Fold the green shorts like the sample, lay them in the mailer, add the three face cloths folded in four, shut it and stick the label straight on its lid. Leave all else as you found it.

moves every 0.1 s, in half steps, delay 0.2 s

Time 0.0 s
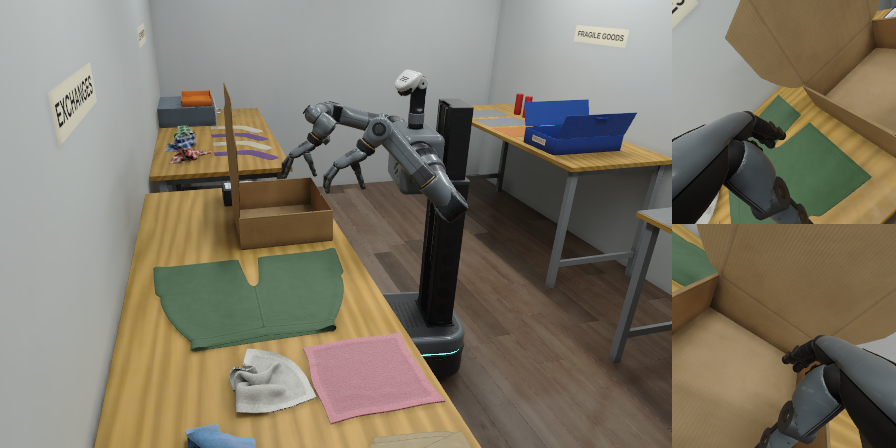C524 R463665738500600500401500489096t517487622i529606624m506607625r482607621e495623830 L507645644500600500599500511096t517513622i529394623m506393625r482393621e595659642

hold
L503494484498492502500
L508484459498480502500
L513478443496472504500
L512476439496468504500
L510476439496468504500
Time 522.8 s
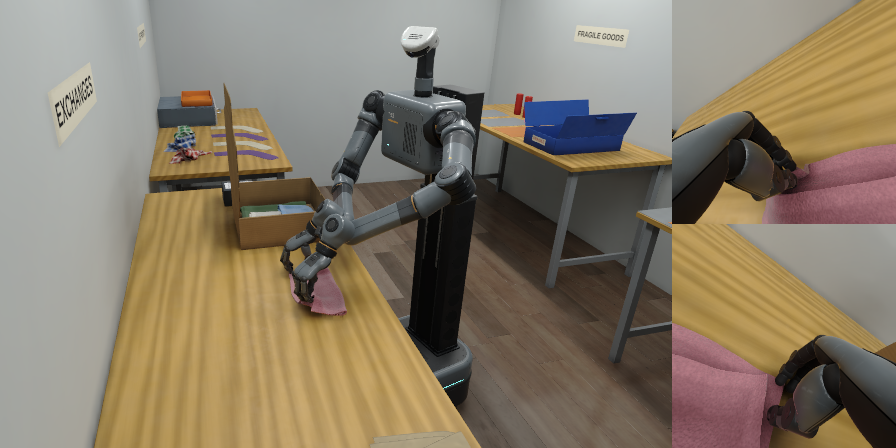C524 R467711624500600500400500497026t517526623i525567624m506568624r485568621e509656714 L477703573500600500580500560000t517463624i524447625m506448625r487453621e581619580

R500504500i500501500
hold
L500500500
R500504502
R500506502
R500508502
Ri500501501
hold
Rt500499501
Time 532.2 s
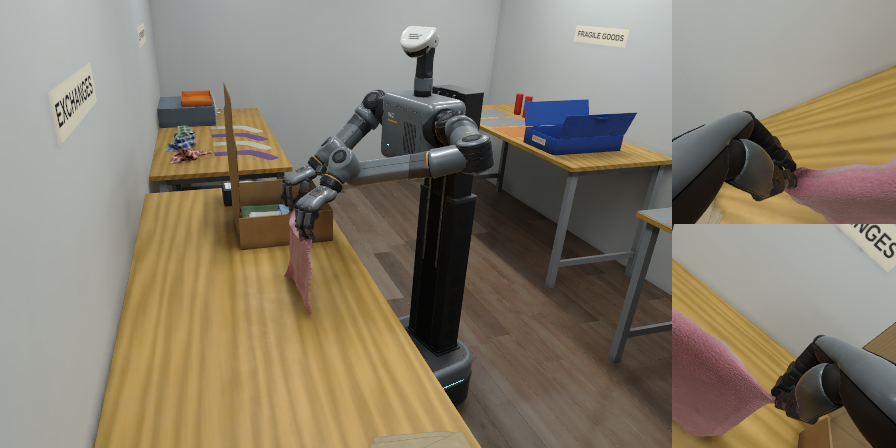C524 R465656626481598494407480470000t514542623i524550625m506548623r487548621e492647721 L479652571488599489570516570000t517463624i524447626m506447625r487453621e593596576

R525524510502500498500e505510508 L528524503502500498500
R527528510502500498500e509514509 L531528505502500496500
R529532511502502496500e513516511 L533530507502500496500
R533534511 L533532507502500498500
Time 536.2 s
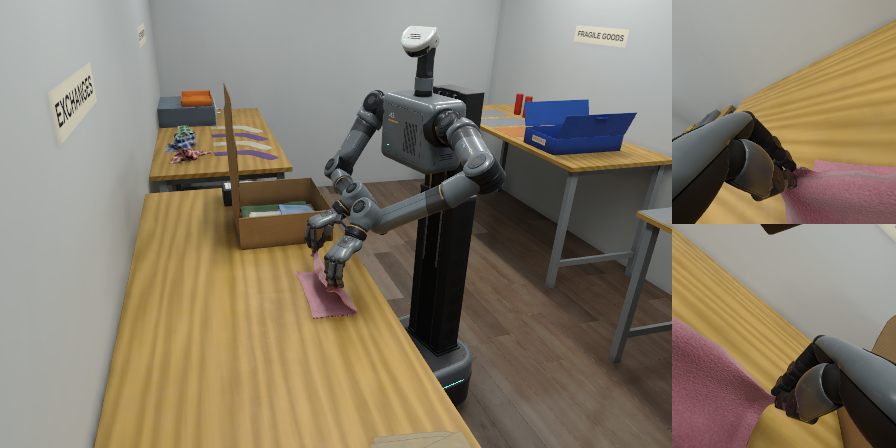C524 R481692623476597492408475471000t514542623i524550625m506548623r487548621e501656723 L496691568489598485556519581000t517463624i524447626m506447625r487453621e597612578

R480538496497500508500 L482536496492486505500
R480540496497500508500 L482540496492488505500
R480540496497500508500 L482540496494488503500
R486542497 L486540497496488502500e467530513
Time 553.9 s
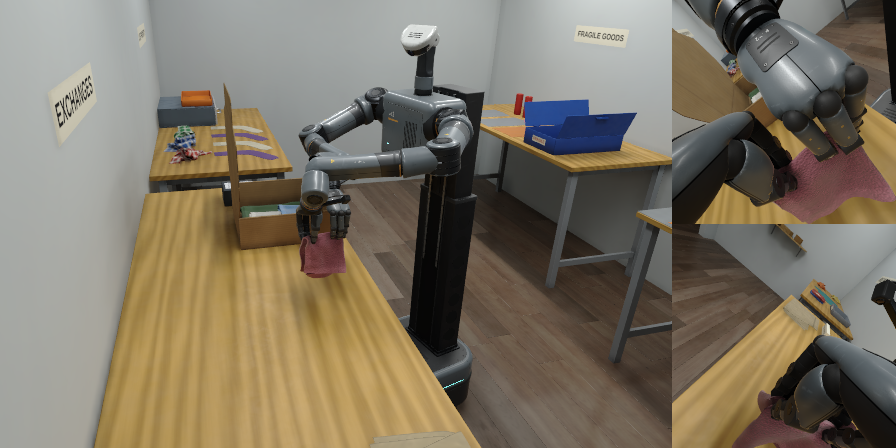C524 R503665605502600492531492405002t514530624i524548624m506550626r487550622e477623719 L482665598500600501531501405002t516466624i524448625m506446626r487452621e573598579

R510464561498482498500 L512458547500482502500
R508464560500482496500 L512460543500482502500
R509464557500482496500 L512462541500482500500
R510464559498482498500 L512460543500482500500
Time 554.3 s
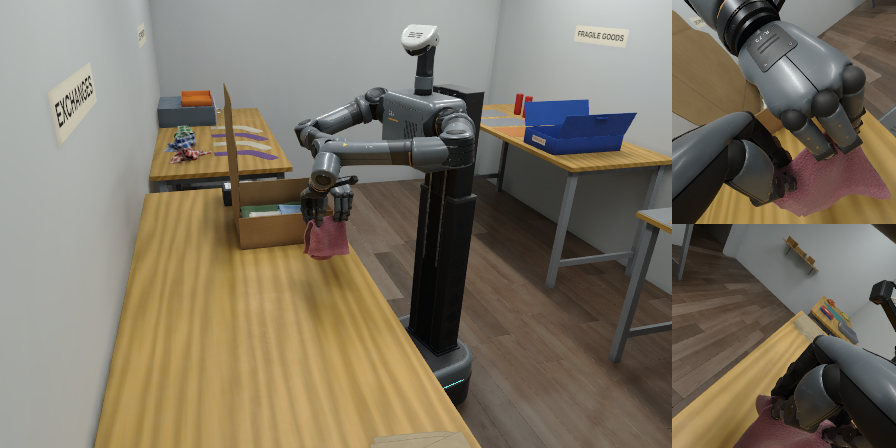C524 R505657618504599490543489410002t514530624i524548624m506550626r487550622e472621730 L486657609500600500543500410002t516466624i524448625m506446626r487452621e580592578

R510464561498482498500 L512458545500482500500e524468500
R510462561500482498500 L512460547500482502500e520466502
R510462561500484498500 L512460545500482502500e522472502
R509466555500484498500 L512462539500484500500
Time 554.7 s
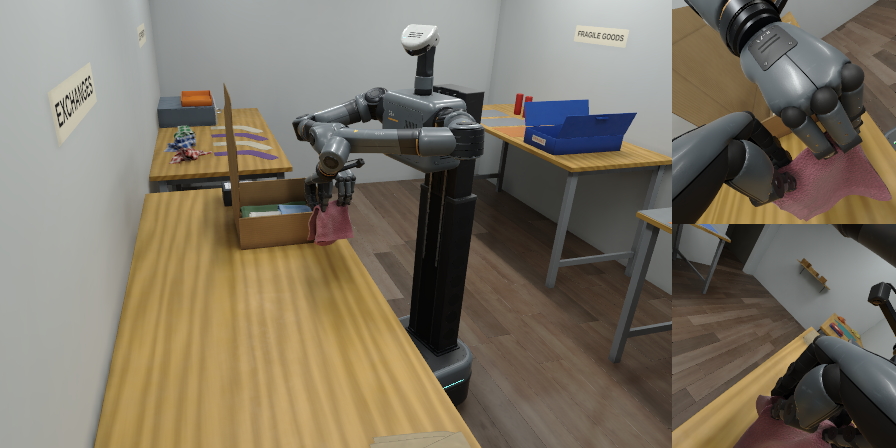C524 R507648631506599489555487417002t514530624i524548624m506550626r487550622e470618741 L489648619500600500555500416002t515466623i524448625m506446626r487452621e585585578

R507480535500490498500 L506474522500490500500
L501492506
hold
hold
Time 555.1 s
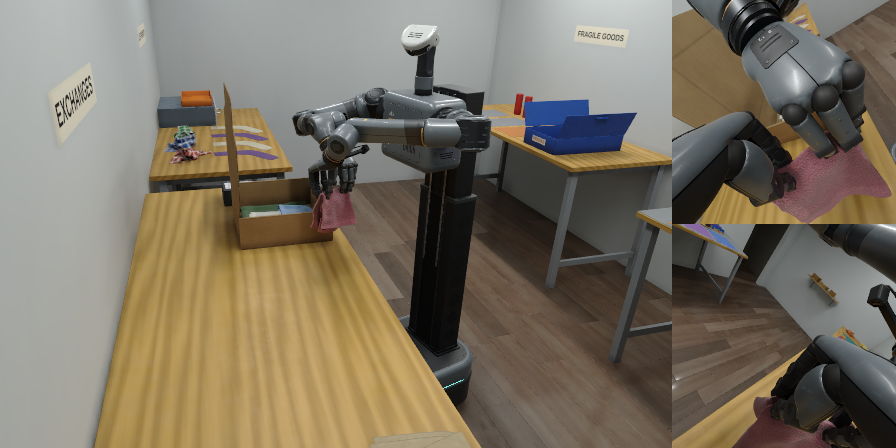C524 R508643639508599488561486422002t514530624i524548624m506550626r487550622e469616747 L491643625501600500561500421002t515465623i524448625m506446626r487452621e588583578

L497498494
R502500502
hold
hold
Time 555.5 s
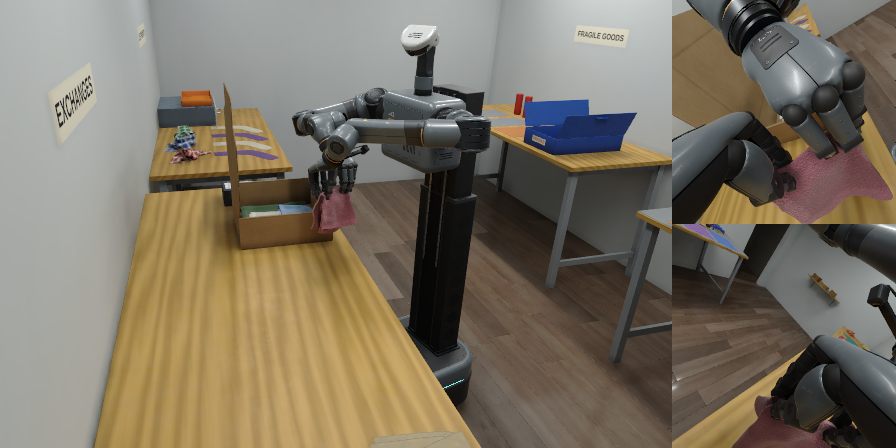C524 R508644639508599488561486422002t514530624i524548624m506550626r487550622e469616747 L491643625501600501561500421002t515465623i524448625m506446626r487452621e588583578

hold
hold
B500500496
B500500484
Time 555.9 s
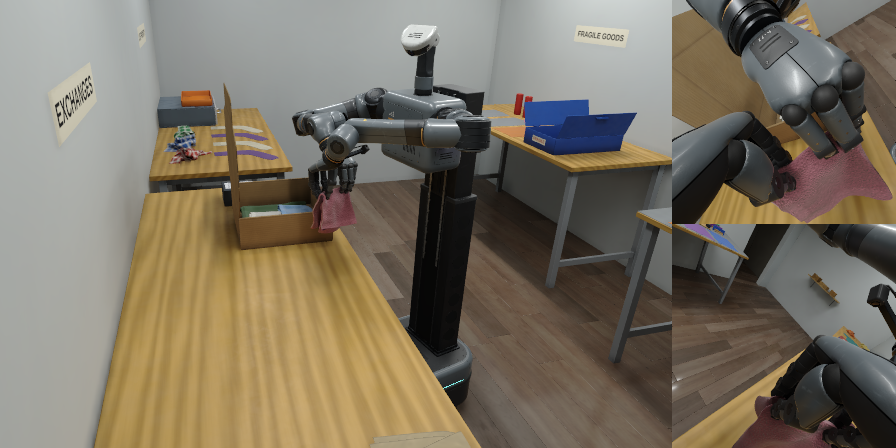C524 R508644639508599488561486422002t514530624i524548624m506550626r487550622e469616747 L491643625501600501561500421002t515465623i524448625m506446626r487452621e588583578

B500500467
B500500451
R499502506 L492498501 B500500440
R499502506 L494498503498500502500 B500500433
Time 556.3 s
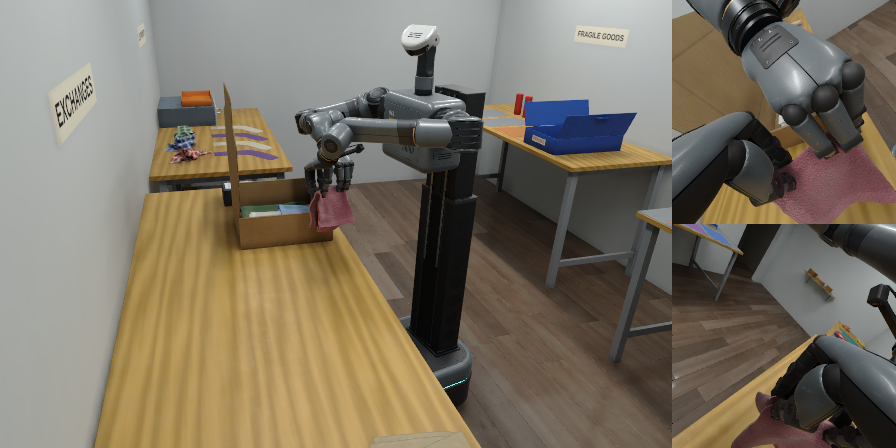C524 R503643645507599488554486417002t514530624i524548624m506550626r487550622e473616756 L484643633501600501554500416002t515465623i524448625m506446626r487452621e577583578

Lt506464483 B500500431
B500500434
Lm500514493 B500500440
R502500498 Li498523489 B500500450
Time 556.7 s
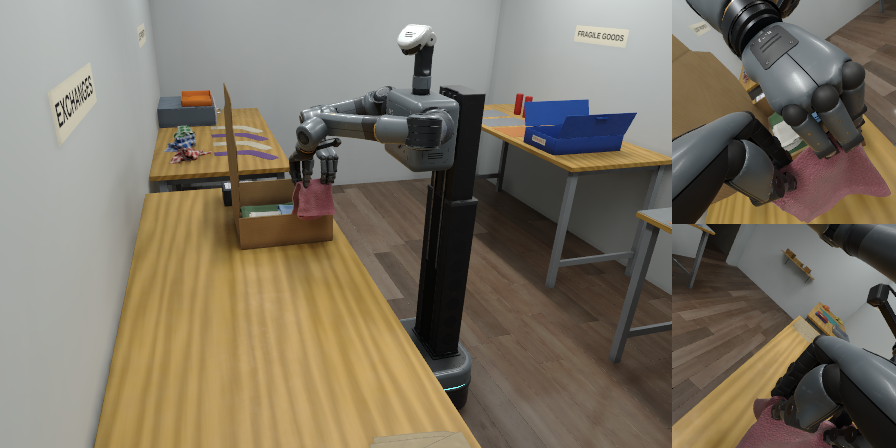C524 R492644664504599487536486408002t513531624i524548624m506550626r487550622e486616779 L471643656500600500536500407002t516465624i524448625m506446626r487452621e550583583

Rt508539483m500486492 B500500464
L497498494 B500500480
hold
R503500494 L499498492
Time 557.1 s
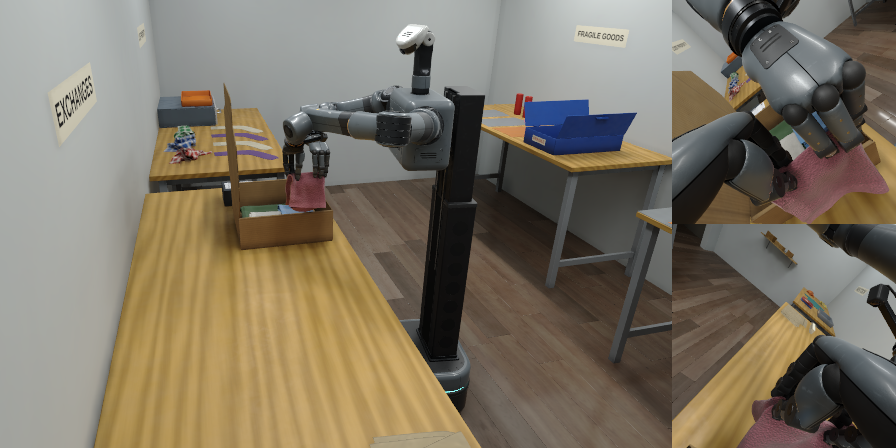C524 R487644676503599486525486404002t513531624i524547624m506551626r487550622e495616790 L465643670500600500525500403002t516465624i524448625m506447626r487452621e536583588

hold
hold
hold
R500502502500500498500
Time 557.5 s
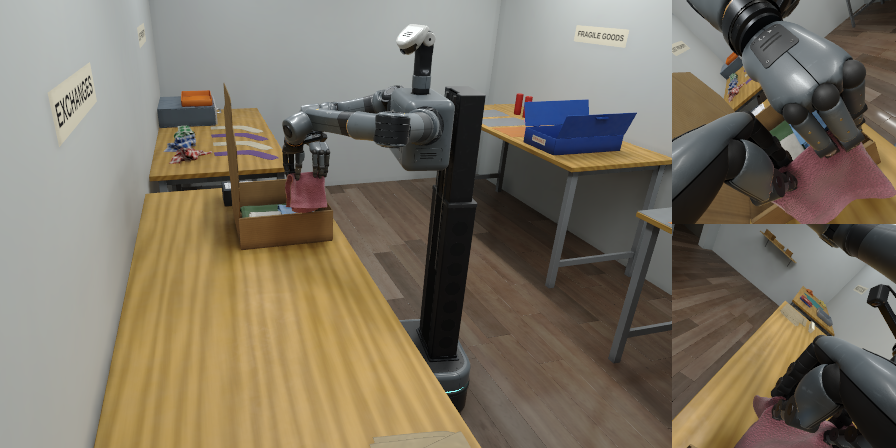C524 R488644675503599486525486404002t513531624i524547624m506551626r487550622e494616790 L466643669500600500525500403002t516465624i524448625m506447626r487453621e536583587

hold
hold
R500500500500500500500 L500500500500500500500
R500500500 L500500500
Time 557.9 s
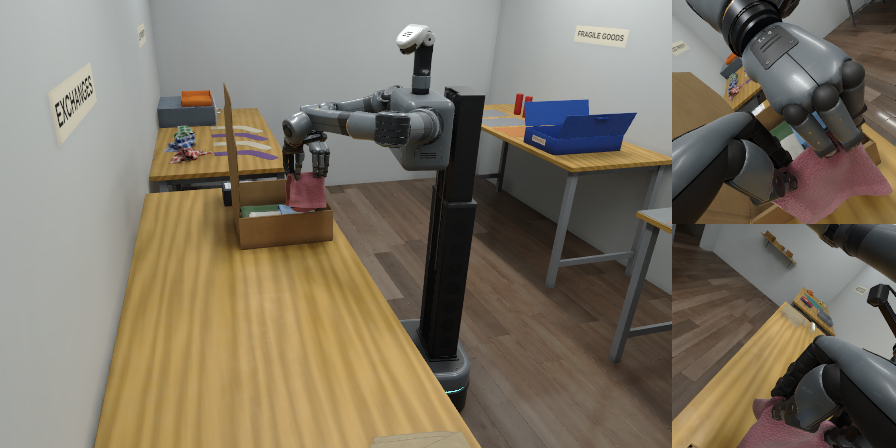C524 R487644675503599486525486404002t513531624i524547624m506551626r487550622e494616789 L466643669500600500525500403002t516465624i524448625m506447626r487453621e536583587

hold
hold
hold
R494502527 L492500525498500500500
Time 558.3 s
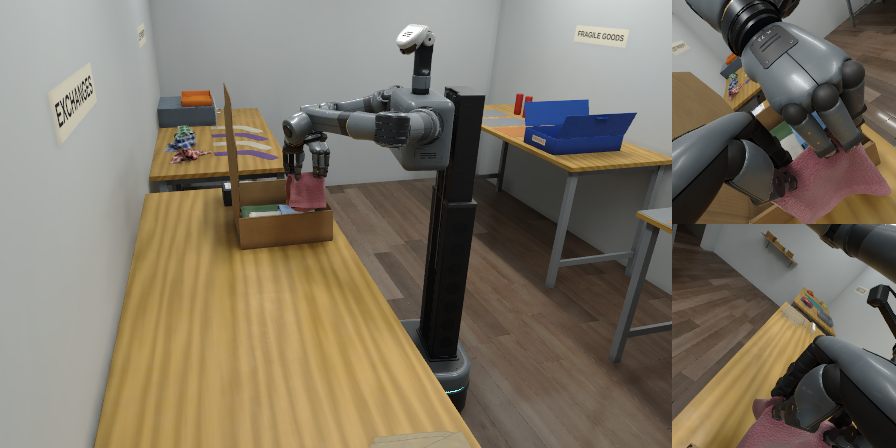C524 R487644675503599486526486404002t513531624i524547624m506551626r487550622e494616790 L466644670500600500525500403002t516466624i524448625m506447626r487453621e536583587

R487504555496502498500 L487502553
R484504570 L482502568496500500500
R484504570496502498500 L480500570494500501500
R484504566496500496500 L482502566m500514493e449502537
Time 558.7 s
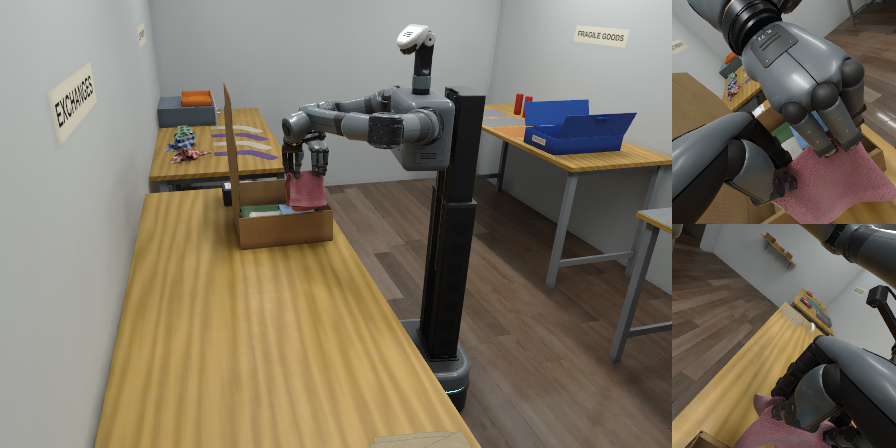C524 R486644685503599484525484405002t513531624i524547624m506551626r487550622e499617798 L464644679501600499525499403002t516466624i524448625m506447626r487453621e529584591

R486506564496500496500 L484502562496500500500e452496541
R486506564496502498500 L484502562
R486508564496502498500 L483504560496500500500t505463483
R487520557494500497500 L485518554494500501500
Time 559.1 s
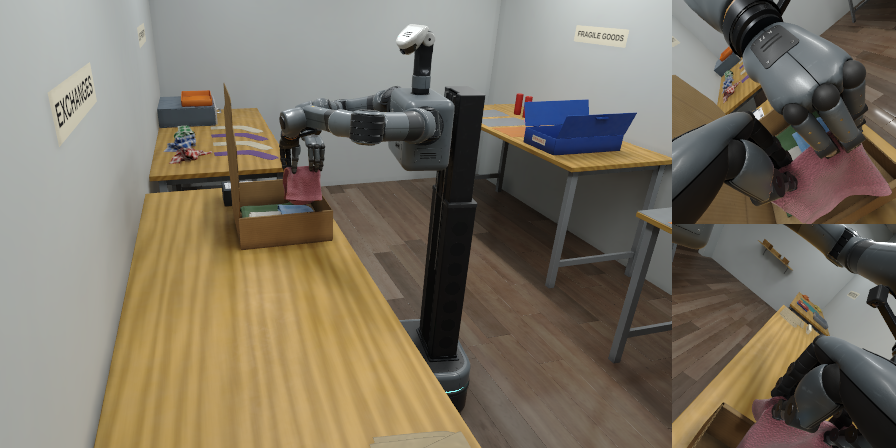C524 R483645699504598481525480405002t513531624i524548624m506551627r487550622e508616810 L461645693502600496525496403002t516466624i524448625m506447626r487453621e518584600

R488538547489500495500 L486536543494500501500i498524489
R488546541489502495500 L485542538494500501500t505463482
R488546539490502497500e536510523 L485542536492500499500m500515492
R488546541490502497500e536510521 L487542537492500499500t505462482
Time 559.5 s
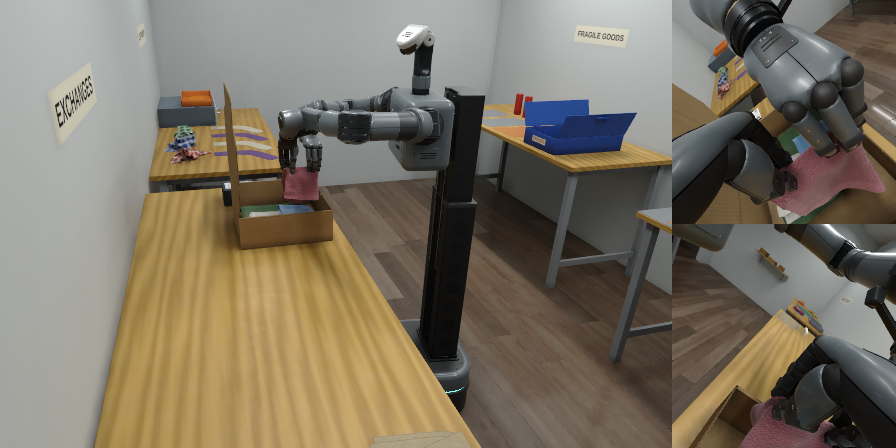C524 R481651709506596474525473407002t513531624i524548624m506551627r487550622e517618816 L459651704503600491525491404001t516466624i524449625m506447626r487453621e510587609

R490546541487502495500e534516515 L487544537492500501500
R493546531487500495500 L490542527492500501500
R494544519490500497500 L493540513492500499500
R495542511490502497500 L492538505492500499500
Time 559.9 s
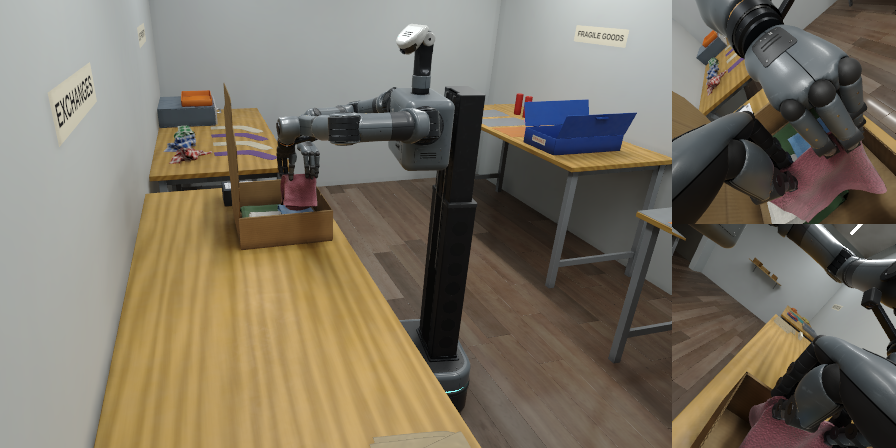C524 R479661717509593465524464410002t513531624i524548624m506551627r487550622e524622820 L457661712504599485525485404001t516466624i524449625m506447626r487453621e504591619

R497540508490502497500 L494536505492500499500
R499528508 L496522502494500501500e492500519
hold
L498498498
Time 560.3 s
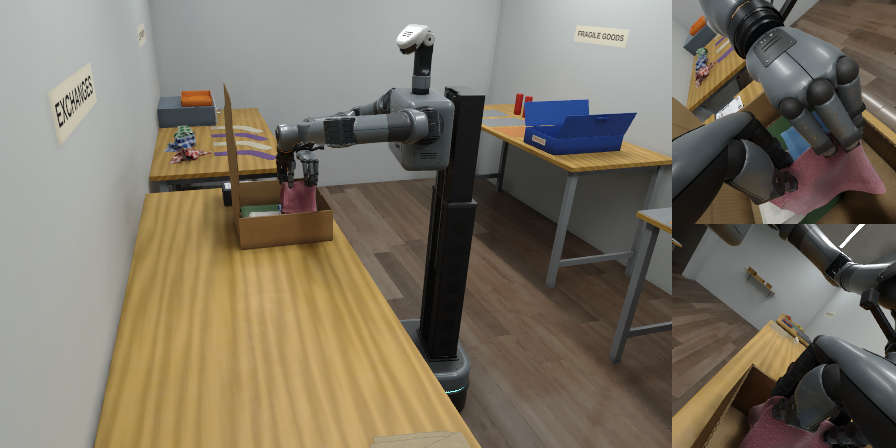C524 R478668718510591459524458412002t513532624i524548624m506552627r487550622e527627819 L456668713506598480525479405001t516466624i524449625m506448626r487453621e501593624

hold
hold
hold
hold
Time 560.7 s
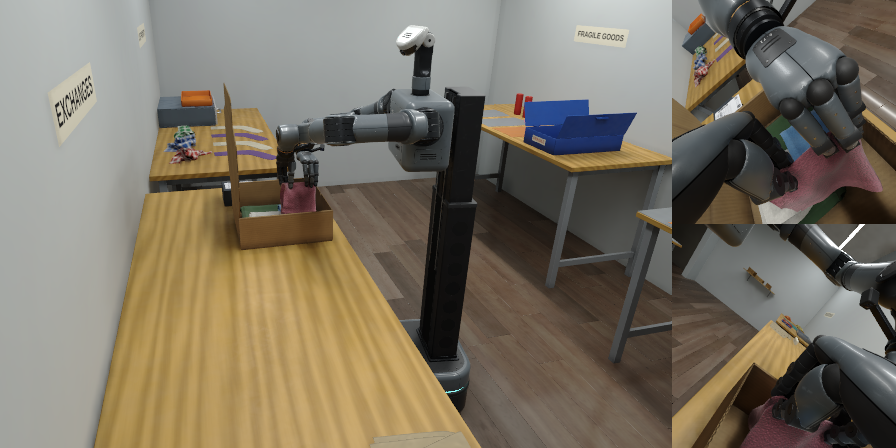C524 R478668718510591459524458412002t513532624i524548624m506552627r487550622e527627820 L456668713505598480525479405001t516466624i524449625m506448626r487453621e501593624

R500502502500500498500
hold
hold
hold
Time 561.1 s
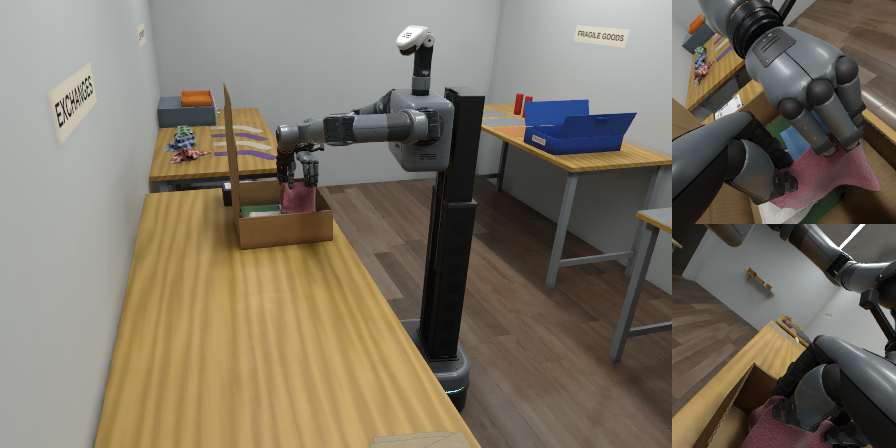C524 R478668718510591459524458413002t513532624i524548624m506552627r487550622e527627819 L456668713505598480525479405001t516466624i524449625m506448626r487453621e501593624

hold
hold
hold
hold
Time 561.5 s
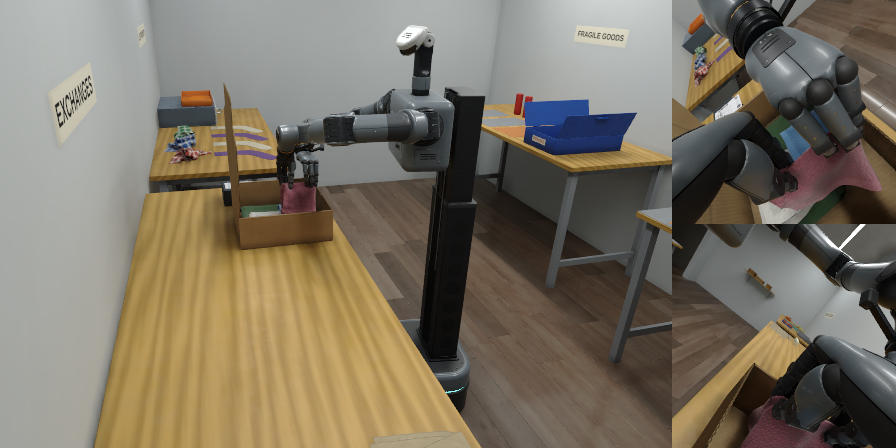C524 R478668718510591459524458413002t513532624i524548624m506552627r487550622e527627819 L456668713505598480525479405001t516466624i524449625m506448626r487453621e501593624

hold
R498510504 L496506500
R497516506e504498500 L494514505
R497520508 L494516505
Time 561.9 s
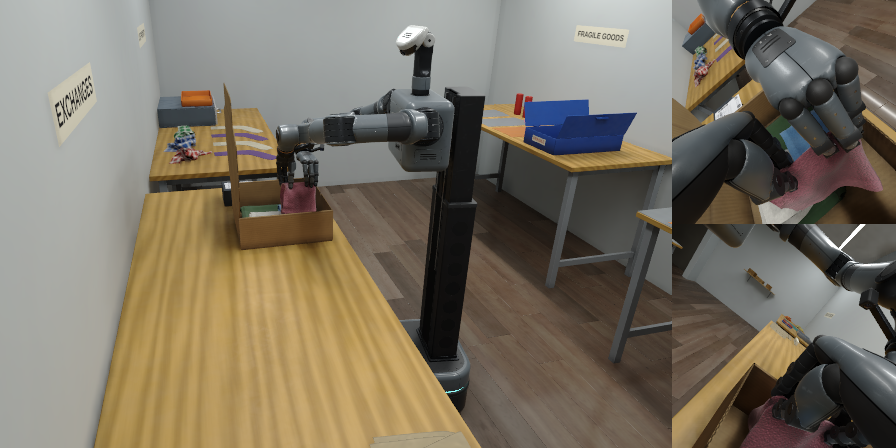C524 R478669719510591459524458412002t513532624i524548624m506552627r487550622e527627819 L456669713505598480525479405001t516466624i524449625m506448626r487453621e501593624

R499520510 L494516505
R499520510 L496518504
R497520510 L495514507
R496518516498502498500 L493512513
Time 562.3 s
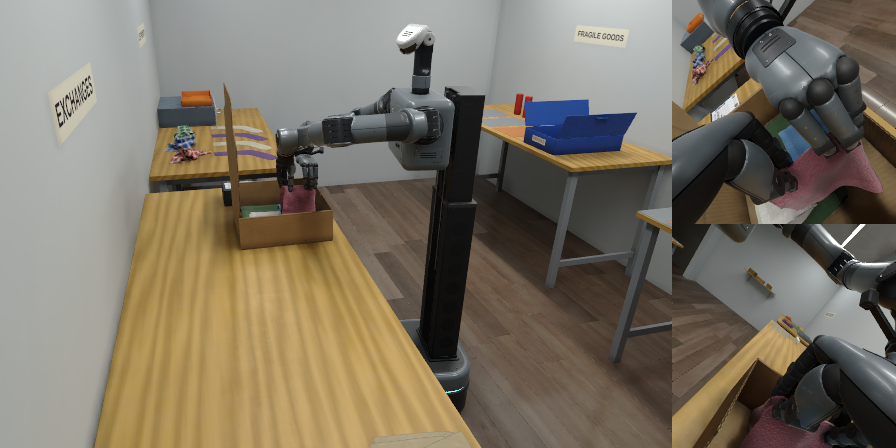C524 R478672720510591459524458413002t513532624i524548624m506552627r487550622e528628819 L456673715505598480525479405001t516466624i524449625m506448626r487453621e500595626

R492514527 L490510521498500500500
R491512531496502498500 L490508525
R493512531 L490508527
R493512531496500498500 L488508527498500500500
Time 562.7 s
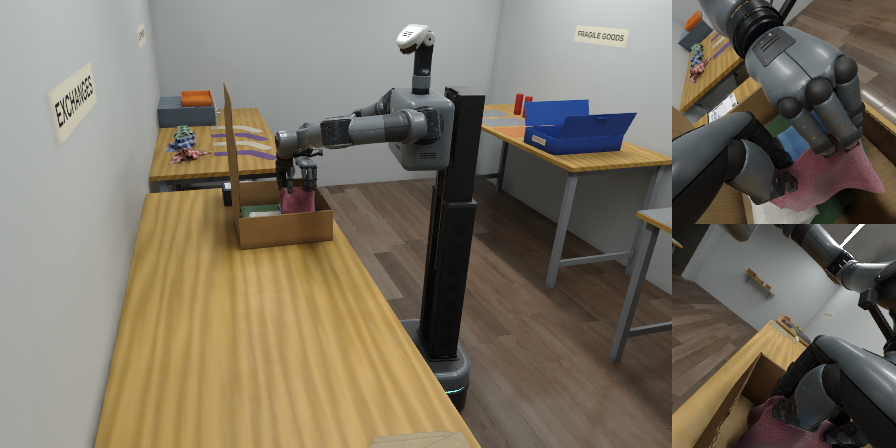C524 R476675725511590457523456413002t513532624i524548624m506552627r487550622e530629820 L455675719506598479525478406001t516466624i524449625m506448626r487453621e499597631

R493512529496500498500 L490506523
R494510519 L493504515
hold
hold
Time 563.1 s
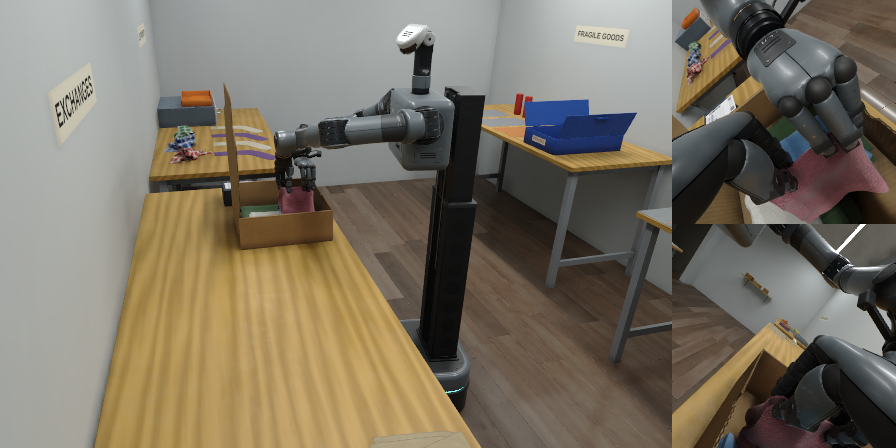C524 R475677730511588454523453415002t513532624i524548624m506552627r487550622e531629820 L453677725506597478525477406001t516466624i524449625m506448626r487453621e497599637

R500502502
L498498496
hold
R498504504 L496500500
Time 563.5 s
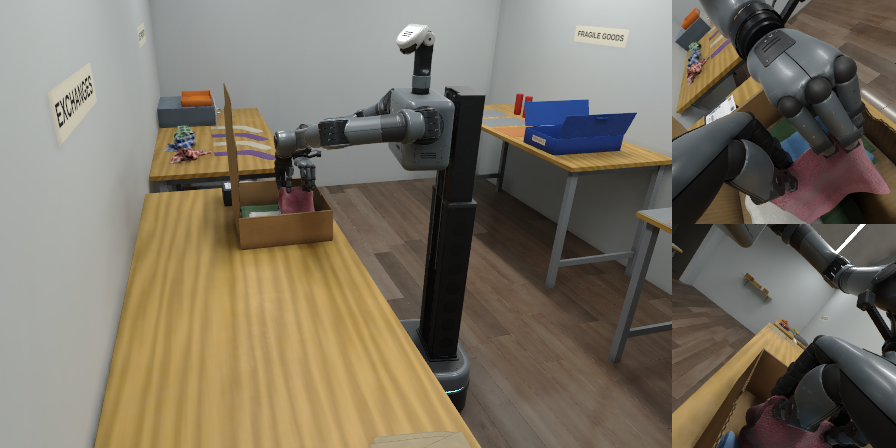C524 R475677730511588455523453415002t513532624i524548624m506552627r487550622e531629820 L453677725506597478525478406001t516466624i524449625m506448626r487453621e497599637

R497512514502502498500 L493508509
R494520525504502500500 L492516519498500500500
R493524531504500500500 L490520525496500500500
R491526531504500500500 L489520529
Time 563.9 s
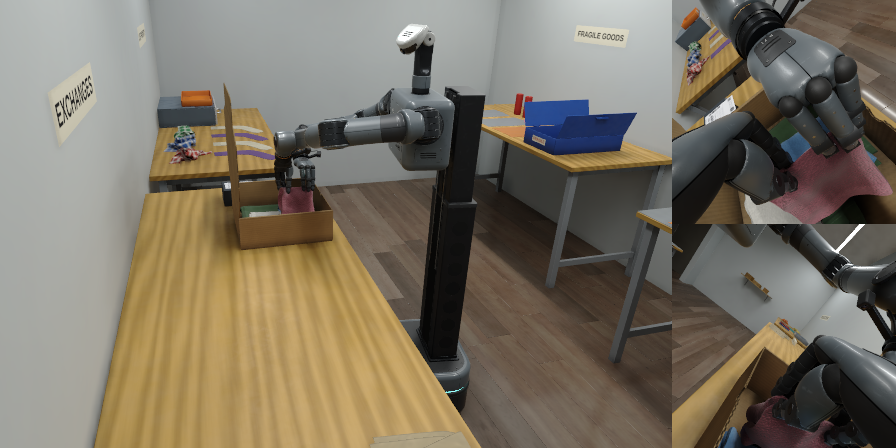C524 R474678732511589456523454414002t513532624i524548624m506552627r487550622e532629820 L453679727506597478525477406001t516466624i524449625m506448626r487453621e497600640

R493526531506502499500e500494504 L488520527498502500500
R493524531506502501500 L488520525498502500500
R493524531506500501500 L488520525498500500500
R493524529506500499500 L490520527496500500500
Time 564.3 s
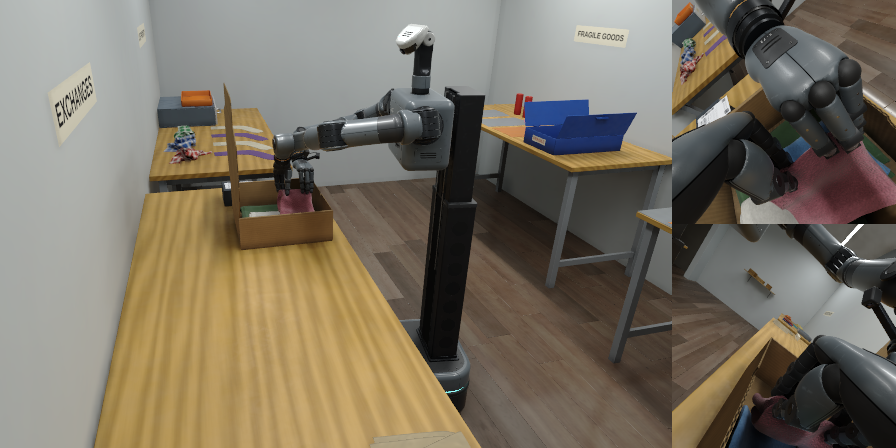C524 R473683739510590459523457413002t513532624i524548624m506552627r487550622e532629821 L451683733507597476524475406001t516466624i524449625m506448626r487453621e497604648

R493524529506502499500 L490520525
R494526527506502501500 L490520523496500500500
R494526527508502501500 L490520523
R494524525508500501500 L490520523496500500500
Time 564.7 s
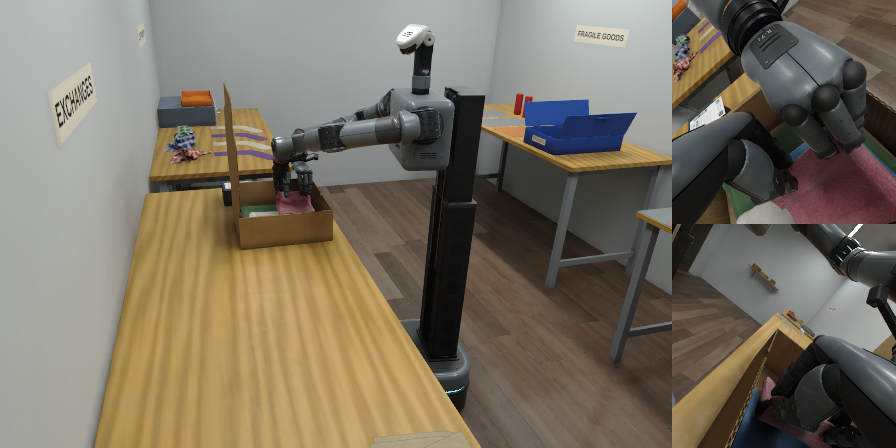C524 R471688745509592462524461411002t513532624i524548624m506552627r487550622e532629821 L449688739507596474524473407001t516466624i524449625m506448626r487453621e497608658

R494524525508500501500 L490520521
R494526527508502501500 L490522523496500500500
R494526527508502501500 L490522523
R494524527 L492518521496500500500
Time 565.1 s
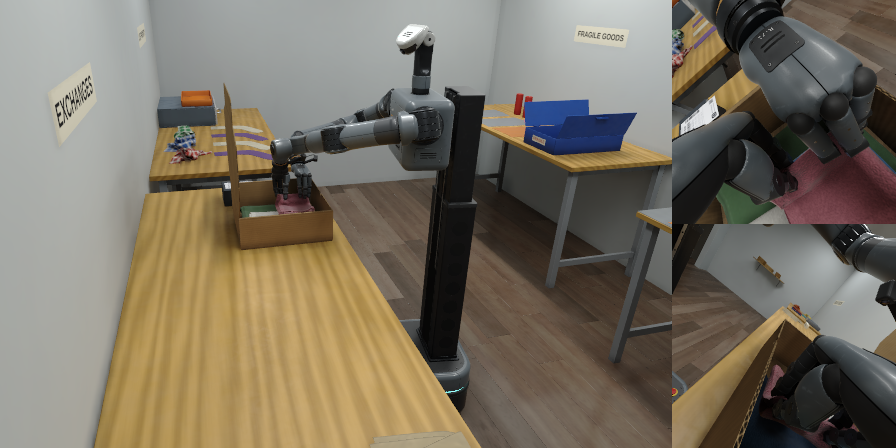C524 R470692750508594467524466409002t513532624i524548624m506551627r487550622e532629821 L448693745508596472524470408001t516467624i524449625m506448626r487453621e500612668

R497516516504500500500 L495512511
L496504502
R500504502
hold
